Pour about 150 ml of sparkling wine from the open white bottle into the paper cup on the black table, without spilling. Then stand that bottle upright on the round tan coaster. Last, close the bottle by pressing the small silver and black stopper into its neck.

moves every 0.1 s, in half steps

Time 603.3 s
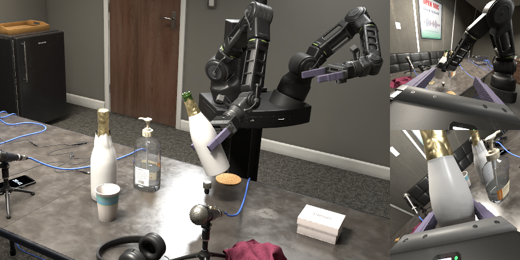C520 R513651629437545437444530577084e562548716 L612600693405517472474511596110e682554789

R553500592503492532500
R552510590503492532500
R552520590503490532500
R549526589503490532500
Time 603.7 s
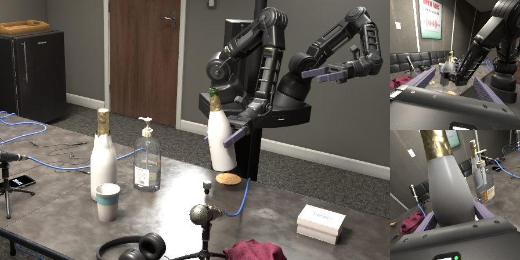C520 R526654649433531432433514573084e579554724 L612600693405517472474511596110e682554789

R545530585502492530500
R538540571502494521500
R528548555502498513500
R512546537502500508500
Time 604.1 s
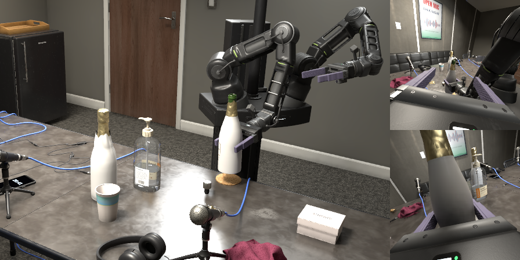C520 R536664664432521429428502569084e593568730 L612600693405517472474511596110e682554789

R502540521500500504500
R496528511
R496516506
R496508502
